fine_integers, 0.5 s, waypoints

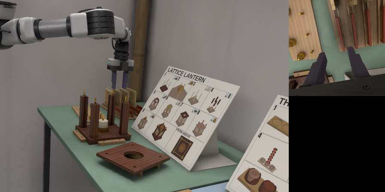R 747 85 144, -1 -1 -100, 100 2 -1, 40. Base. Camera 160 -1197 420, 48 85 -22, 88 -47 9
74732,8506,14440,-21933,-22454,198,3959,0,0,0

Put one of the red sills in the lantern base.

75797,9903,6913,-21928,-22445,45,3959,23,5,3
